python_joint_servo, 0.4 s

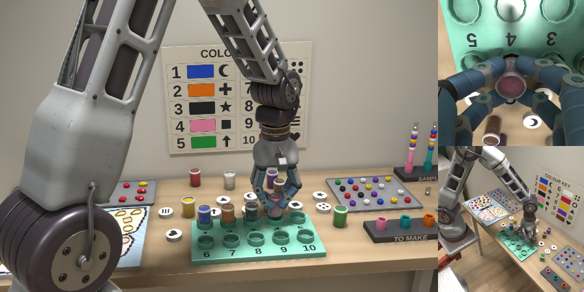R joints 49 24 118 -1 37 -136, 616 -359 72, 0 -2 -100, 3 100 -2, 7, tips 18 -12 146, 18 12 146, -18 11 145, -18 -10 146. Torso joints 345. Camera -156 -170 537, 92 -8 -39, -10 -99 -3
arm.servo_j([0.848, 0.422, 2.061, -0.024, 0.643, -2.368])
arm.gripper.move(0.007)
arm.move_thumb(0.018, -0.012, 0.146)
arm.move_index(0.018, 0.012, 0.146)
arm.move_middle(-0.018, 0.011, 0.145)
arm.move_ring(-0.018, -0.010, 0.146)
torso.move(0.345)

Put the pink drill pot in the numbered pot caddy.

arm.servo_j([0.847, 0.457, 2.072, -0.026, 0.596, -2.364])
arm.gripper.move(0.004)
arm.move_thumb(0.018, -0.011, 0.145)
arm.move_index(0.018, 0.009, 0.145)
arm.move_middle(-0.018, 0.009, 0.145)
arm.move_ring(-0.018, -0.008, 0.145)
